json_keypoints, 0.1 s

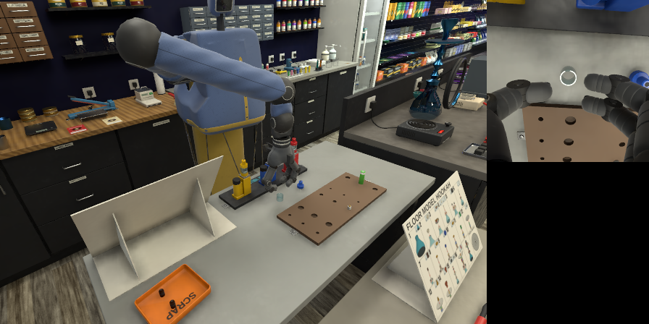R 667 -63 63, -1 -1 -100, -22 98 0, 36, tips 0 -30 159, 15 28 160, -15 29 160. Base. Camera 1379 -538 640, -80 37 -48, 44 89 -5
{"arm": {"points": [668.3, -62.2, 182.7, 673.0, -90.5, 62.8, 660.8, -35.7, 62.5], "thumb": [0.0, -30.4, 158.6], "index": [15.2, 28.2, 160.2], "middle": [-15.2, 28.5, 160.3]}, "base": [0.0, 0.0, 0.000]}

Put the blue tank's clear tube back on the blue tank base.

{"arm": {"points": [666.8, -61.9, 159.3, 672.5, -90.0, 39.5, 660.4, -35.3, 39.2], "thumb": [0.0, -30.3, 158.6], "index": [15.2, 28.7, 159.5], "middle": [-15.2, 28.2, 160.1]}, "base": [0.2, 0.0, 0.000]}
